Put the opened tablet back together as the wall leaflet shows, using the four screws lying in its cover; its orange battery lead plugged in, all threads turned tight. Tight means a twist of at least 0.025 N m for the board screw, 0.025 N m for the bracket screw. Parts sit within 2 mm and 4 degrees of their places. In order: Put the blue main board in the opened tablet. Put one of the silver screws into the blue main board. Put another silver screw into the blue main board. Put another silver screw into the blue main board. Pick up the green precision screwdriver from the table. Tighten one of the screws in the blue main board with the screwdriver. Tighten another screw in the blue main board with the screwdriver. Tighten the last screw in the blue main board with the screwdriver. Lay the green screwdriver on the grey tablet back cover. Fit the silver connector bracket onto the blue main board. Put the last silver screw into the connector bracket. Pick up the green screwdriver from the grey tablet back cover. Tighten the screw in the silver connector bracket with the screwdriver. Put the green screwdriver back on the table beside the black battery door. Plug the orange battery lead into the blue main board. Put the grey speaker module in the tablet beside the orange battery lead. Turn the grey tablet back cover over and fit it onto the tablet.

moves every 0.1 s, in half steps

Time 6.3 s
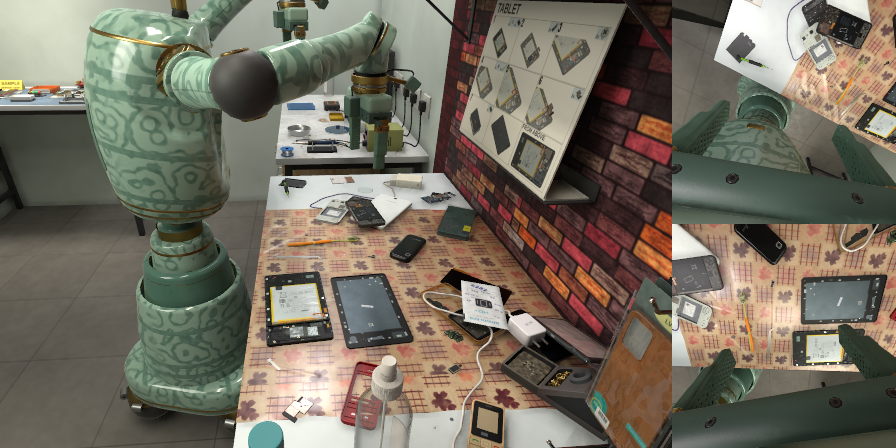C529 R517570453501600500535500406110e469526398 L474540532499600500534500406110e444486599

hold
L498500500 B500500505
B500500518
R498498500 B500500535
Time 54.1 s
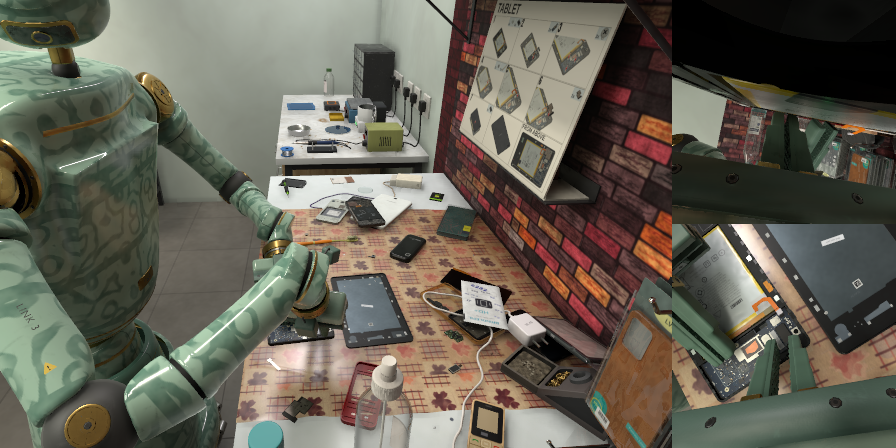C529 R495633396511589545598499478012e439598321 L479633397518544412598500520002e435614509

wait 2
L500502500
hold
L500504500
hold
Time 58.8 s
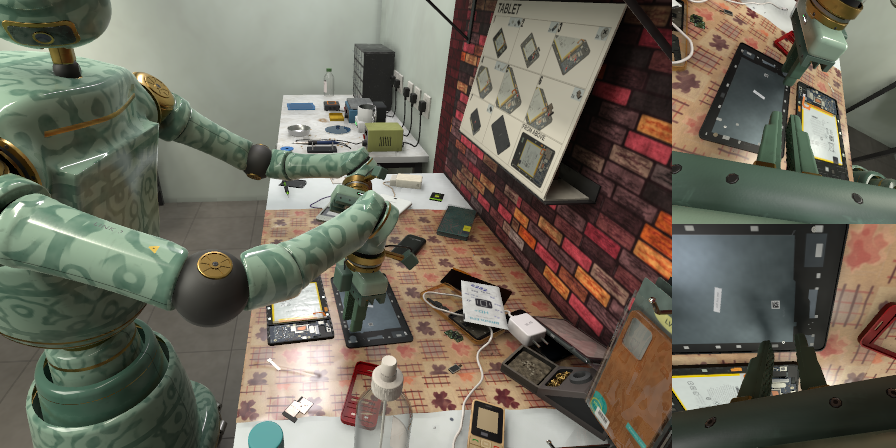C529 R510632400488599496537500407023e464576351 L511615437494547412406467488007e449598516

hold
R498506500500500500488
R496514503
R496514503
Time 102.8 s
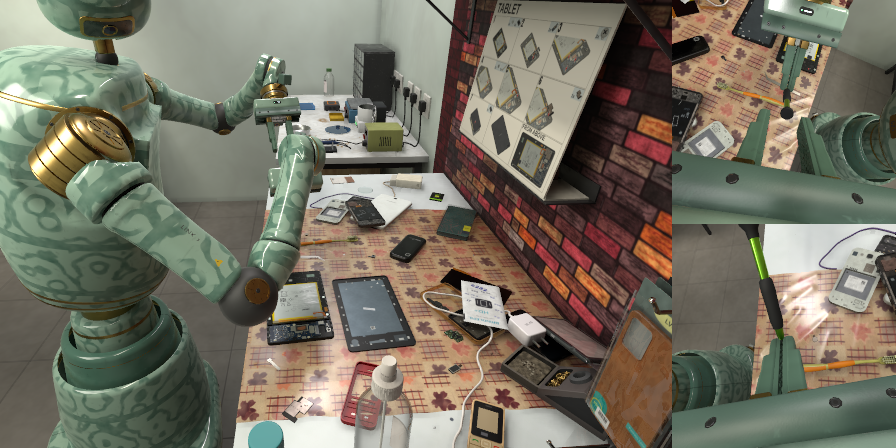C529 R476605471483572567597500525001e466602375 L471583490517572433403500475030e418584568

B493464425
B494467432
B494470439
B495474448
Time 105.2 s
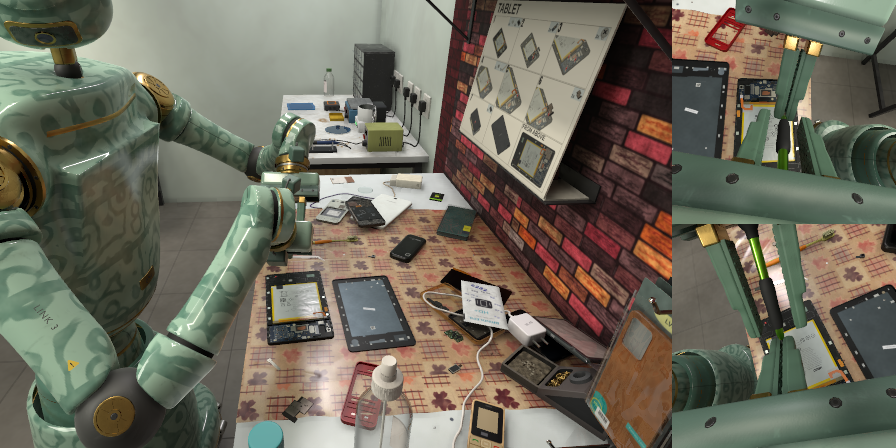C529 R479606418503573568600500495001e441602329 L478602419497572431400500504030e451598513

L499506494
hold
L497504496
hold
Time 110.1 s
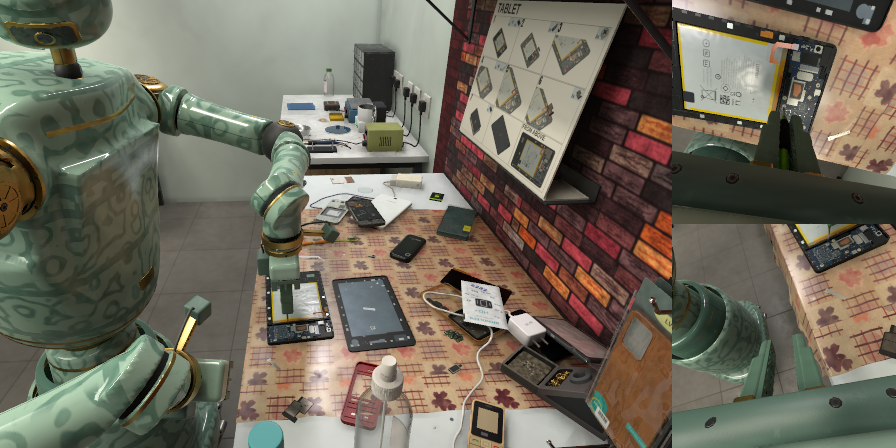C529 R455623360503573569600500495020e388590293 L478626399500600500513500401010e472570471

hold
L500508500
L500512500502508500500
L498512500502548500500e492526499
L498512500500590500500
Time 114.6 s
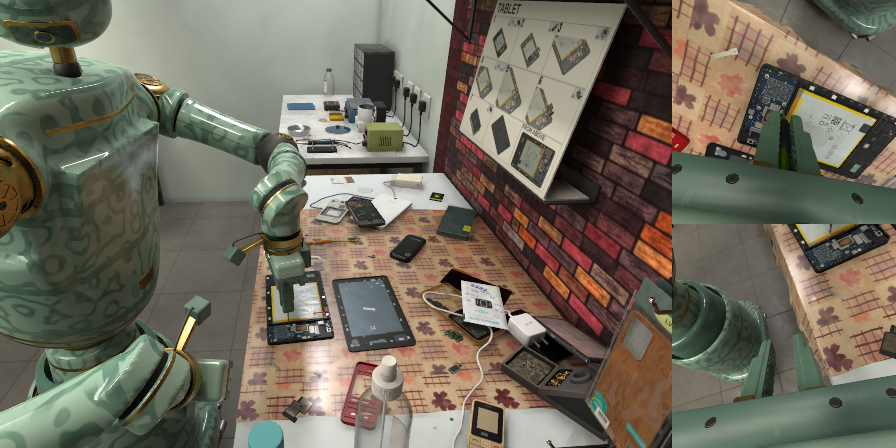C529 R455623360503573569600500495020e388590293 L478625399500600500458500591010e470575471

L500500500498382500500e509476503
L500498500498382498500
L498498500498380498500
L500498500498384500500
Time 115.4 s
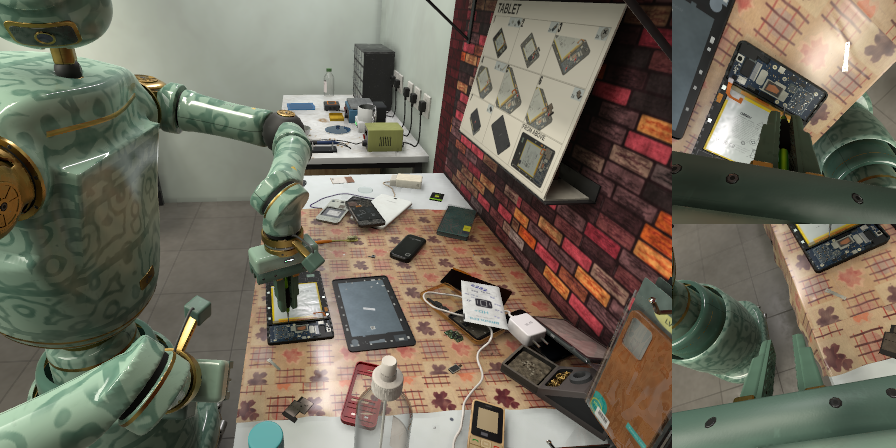C529 R455623360503573569600500495020e388590293 L479625399500600500416500445010e473563471

L498498500500382500500
L498498500500382500500
L500498500498382498500
L500498500498390498500e502476498
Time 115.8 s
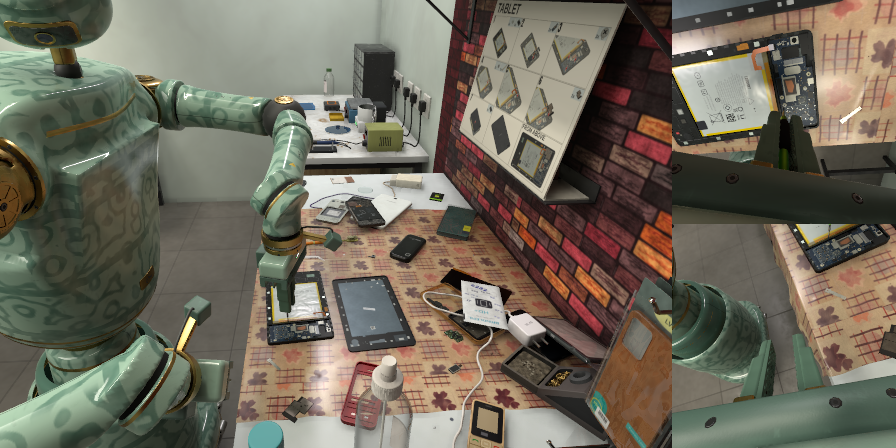C529 R455623360503573569600500495020e388590293 L478625399500600500487500401010e474556470

L500498500498430500500
L498500500500472500500
hold
hold
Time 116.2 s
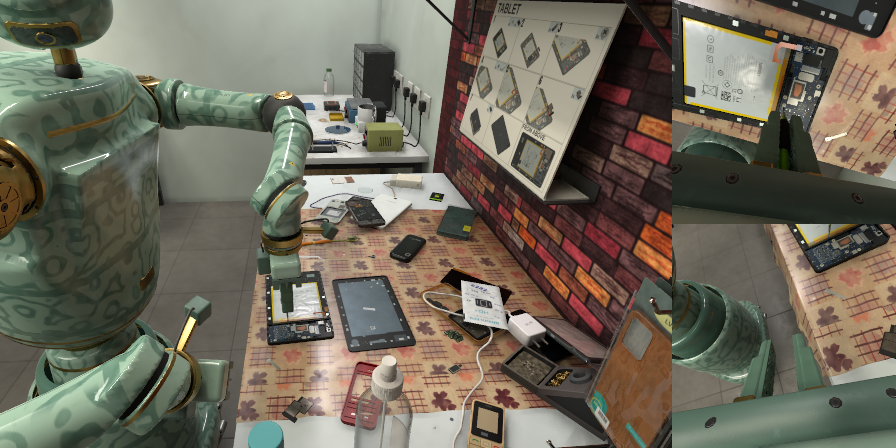C529 R455623360503573569600500495020e388590293 L478625399500600500519500402010e474554470

L500502500
L498506498
L498510498
L498512500500508500500
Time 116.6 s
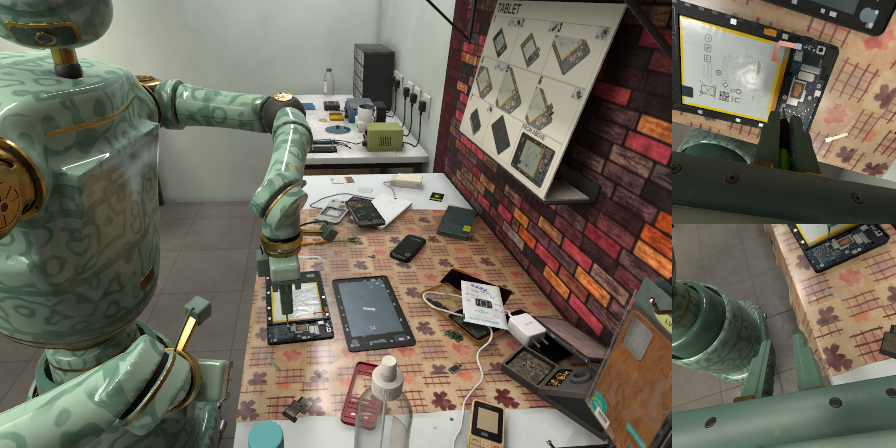C529 R455623360503573569600500495020e388590293 L478626399500600500518500402010e474555470

L500512502500548500500
L500512502500590502500
L500512502502612502500
L500512500502618502500
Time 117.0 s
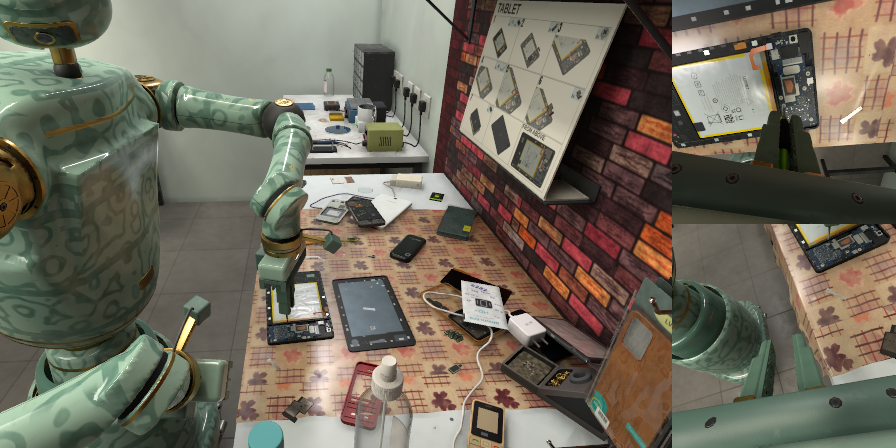C529 R455623360503573569600500495020e388590293 L478626399500600500466500406010e474559470

L500512500502618500500
L500512500500618500500
L500512500500620502500
L500512500500618502500e492544503
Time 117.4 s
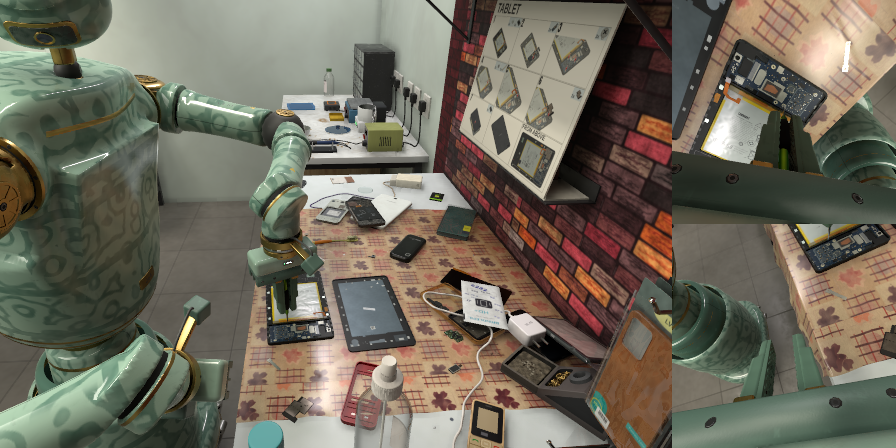C529 R455623360503573569600500495020e388590293 L478626399500600500407500463010e473565471

L500512500500618500500
L500512500500618500500
L500512500500620502500
L500512500500620502500
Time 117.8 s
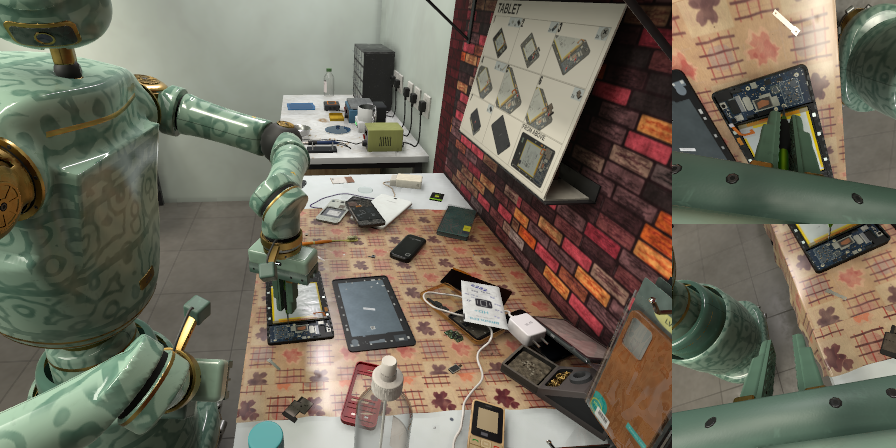C529 R455623360503573569600500495020e388590293 L478626399500600500411500546010e472571471

L500512500500618500500
L500512500500618500500e488540498
L500512500500616502500e485540496
L498512500500618502500e485538496
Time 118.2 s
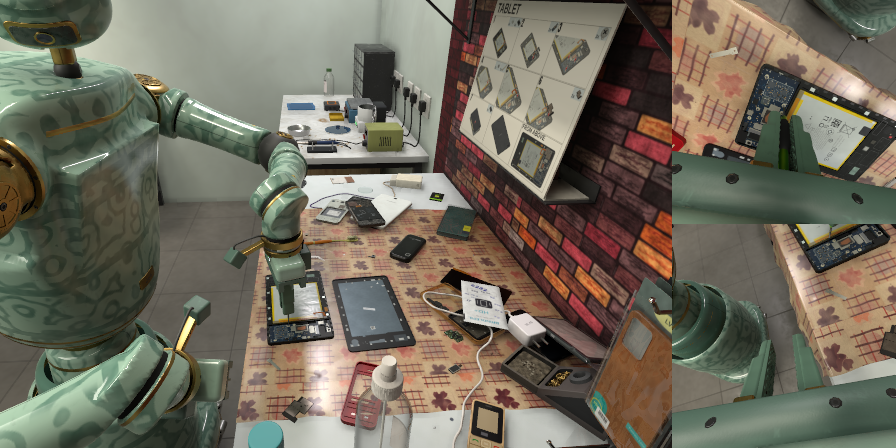C529 R455623360503573569600500495020e388590293 L478626399500600500476500597010e470576471

L498512500500618500500e485536496
L498514500500620500500e485536496
L498514500502618502500e485534494
L498514500502618502500e485536494
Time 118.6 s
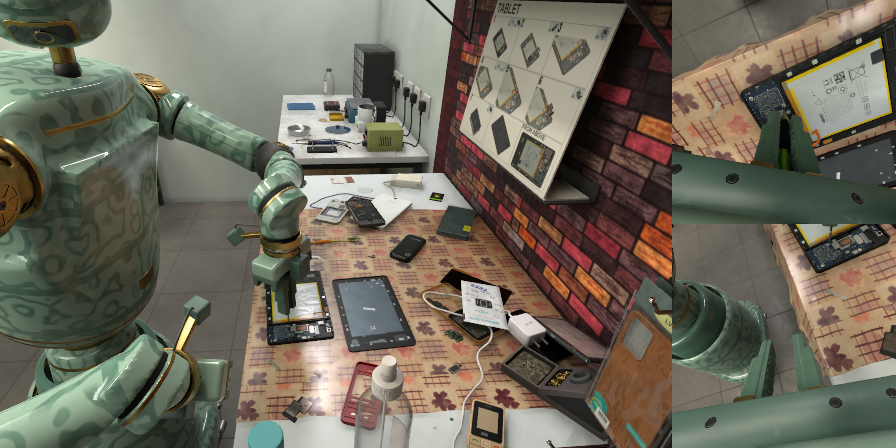C529 R455623360503573569600500495020e388590293 L478626399501600500557499582010e468582470

L498514500501618504500e485536494
L498514500501618504500e483536495
L498514500501620504500e481536493
L498514500502610502500e481532493
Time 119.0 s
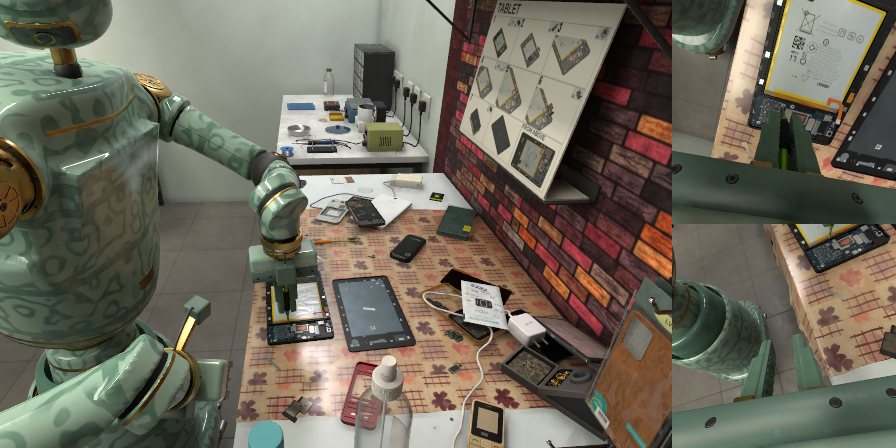C529 R455623360503573569600500495020e388590293 L478626399501600500599499512010e465587468

L498514500500572502500e485524496
L498514502500528502500e490516500
hold
hold
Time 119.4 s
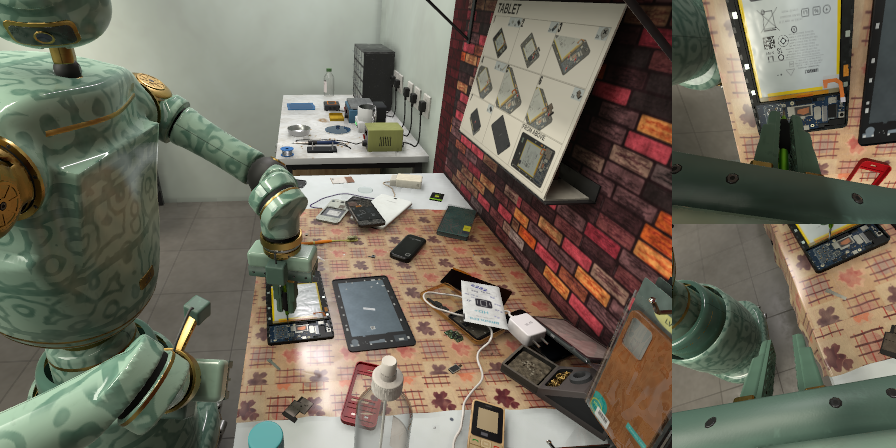C529 R455623360503573569600500495020e388590293 L478626398501600500598499480010e464589467

L498504502
L498496500500492502500
L498494500500454500500
L498494500498410498500
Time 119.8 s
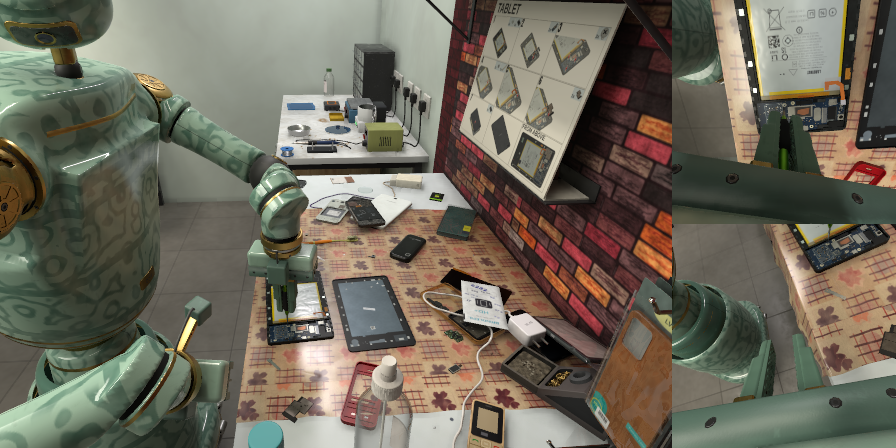C529 R455623360503573569600500495020e388590293 L478625398500600500600500493010e465587468

L498496502498386498500
L500498502498382500500e513476508
L500500500498384500500
L500500500498384500500
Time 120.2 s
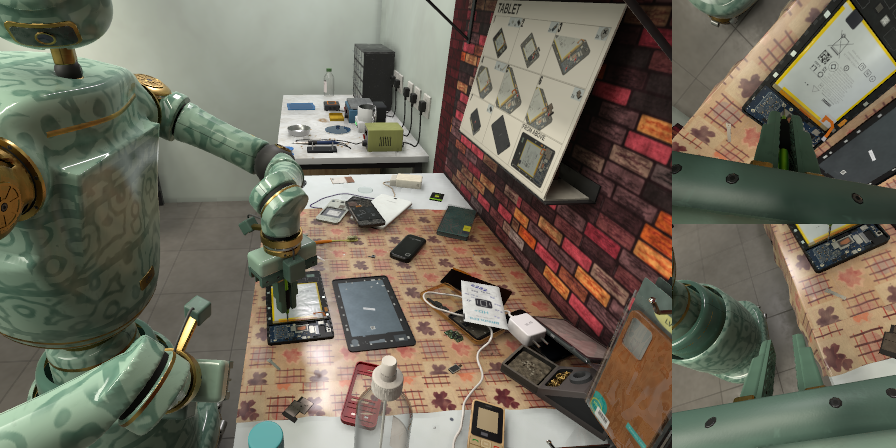C529 R455623360503573569600500495020e388590293 L478625399500600500572500569010e468582470

L500498500500382498500
L500498500500382498500e509474503
L500498500498380498500
L500500500498382500500
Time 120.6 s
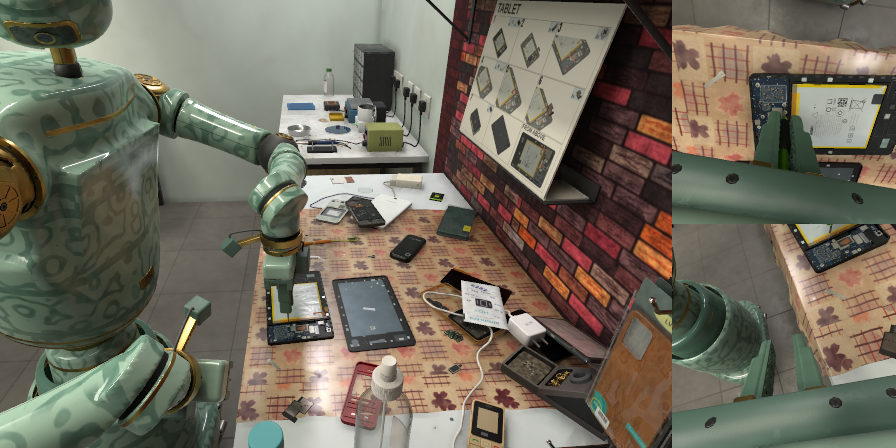C529 R455623360503573569600500495020e388590293 L478625399501600500494500600010e470576471

L500498500498382500500
L500498500498382500500
L498498500498382500500
L498500500500380500500e506476499
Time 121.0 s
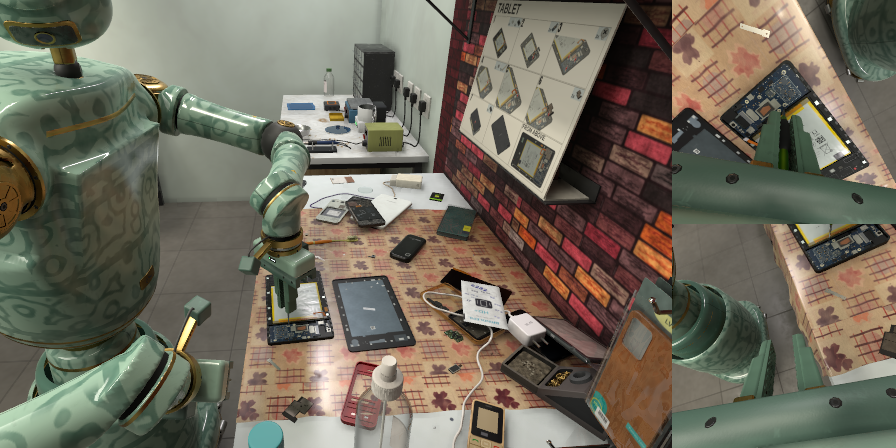C529 R455623360503573569600500495020e388590293 L478625398500600500420500561010e472569471

L500500500500384500500
L500498500498382498500
L500498500498382498500
L498498502498382500500
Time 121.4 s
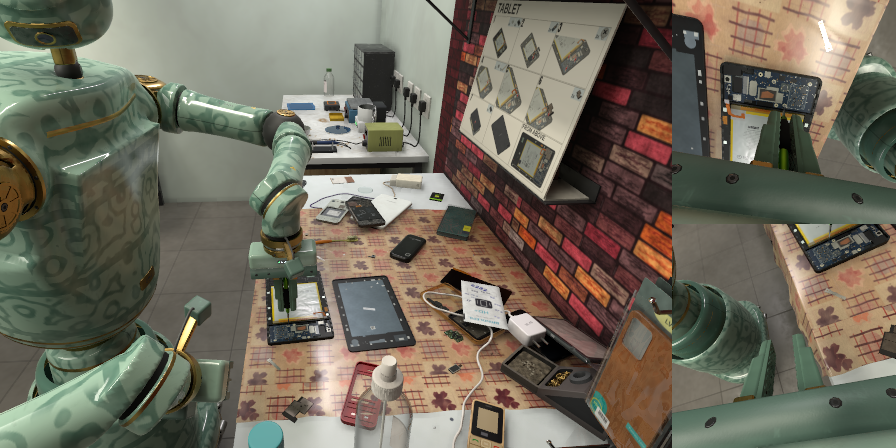C529 R455623360503573569600500495020e388590293 L478625398501600500402501480010e473563471

L498498500498382500500
L498498500500384500500
L498498500500382500500
L500498500498380500500e501474496
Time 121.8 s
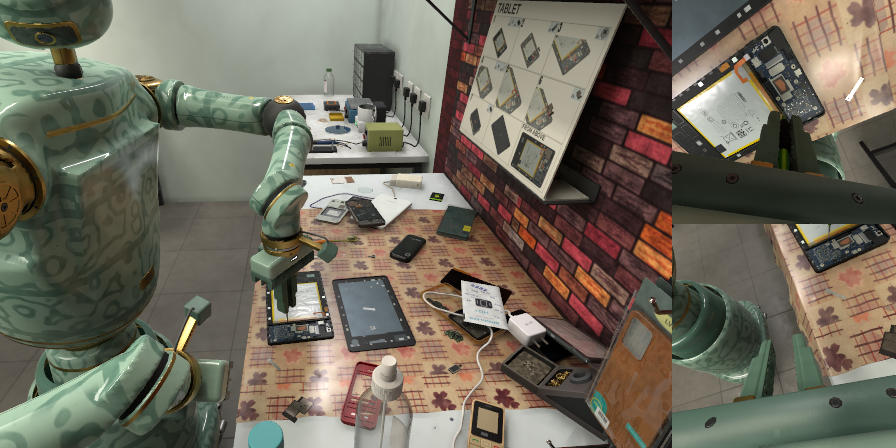C529 R455623360503573569600500495020e388590293 L478625399500600501451501413010e474556470

L500498500498382498500
L500500500498392498500
L498500500500430500500
L498498500500472500500
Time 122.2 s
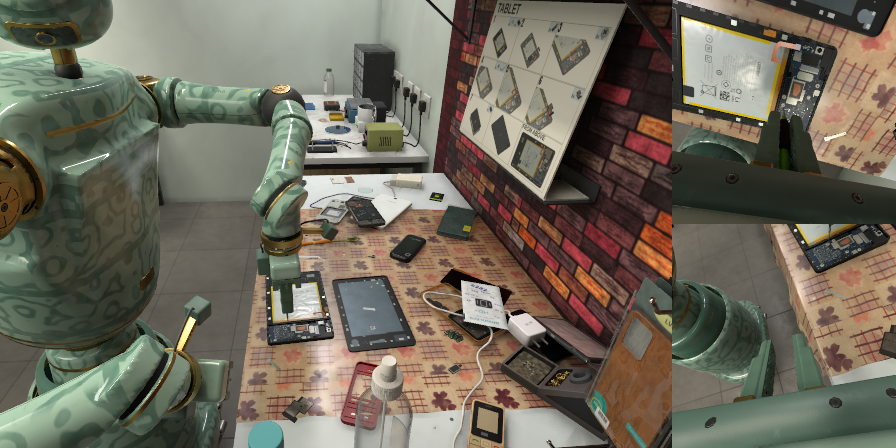C529 R455623360503573569600500495020e388590293 L478625399500600500521500402010e474551469

hold
hold
L500502502
L501506504
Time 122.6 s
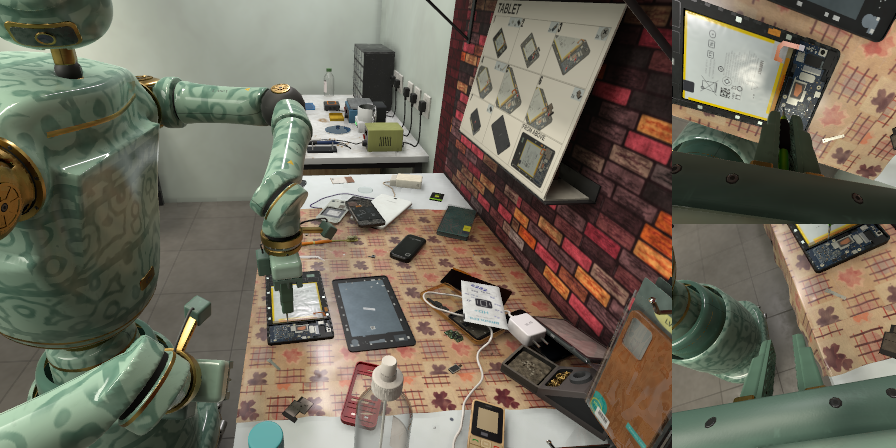C529 R455623360503573569600500495020e388590293 L478626399500600500523500403010e474550469

L500510502
L498514502500508500500
L498512500500548500500
L500512500500590502500
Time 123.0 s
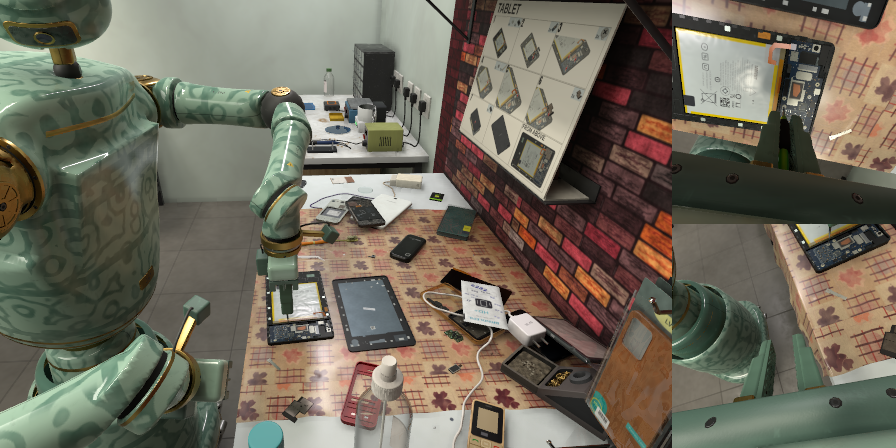C529 R455623360503573569600500495020e388590293 L478626399501600500501500400010e474552469

L500512500502612502500
L498512502502618502500
L498512502500618502500
L498512502502620502500
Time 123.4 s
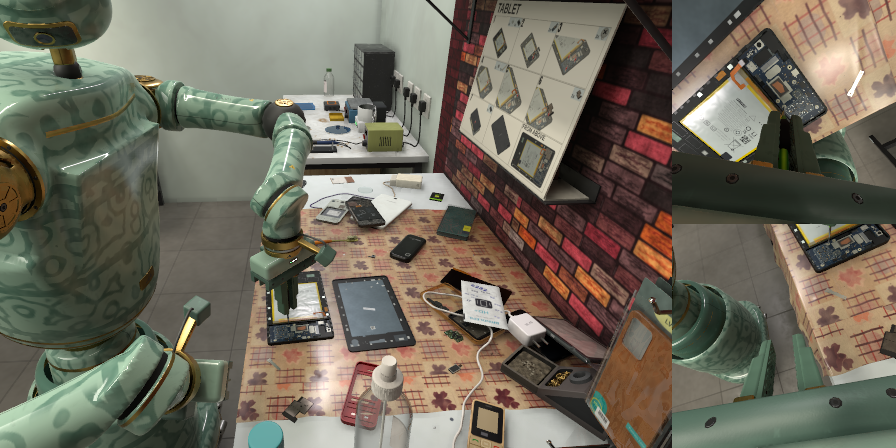C529 R455623360503573569600500495020e388590293 L478626399500600499426500433010e474558471

L498512502502618502500
L498512502502618502500
L498512502502618502500
L499512504502618502500e492542501
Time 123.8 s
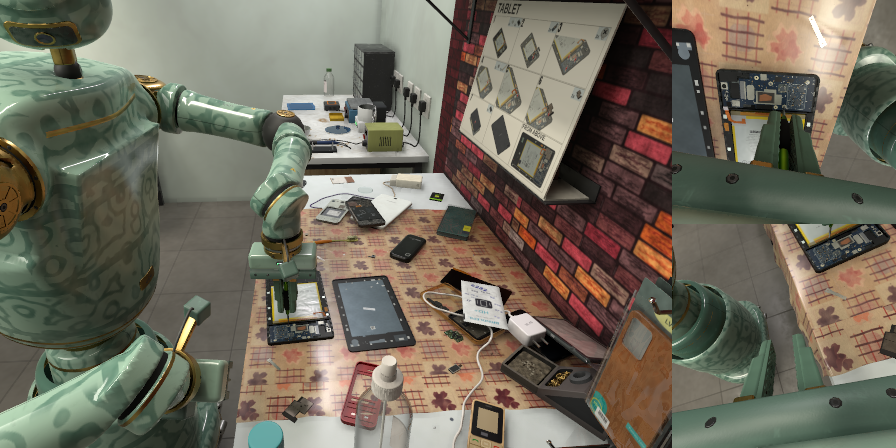C529 R455623360503573569600500495020e388590293 L478626398500600499401500511010e473564471

L499512504502618502500
L501512504502620500500
L501512504504618499500
L501512504504618499500
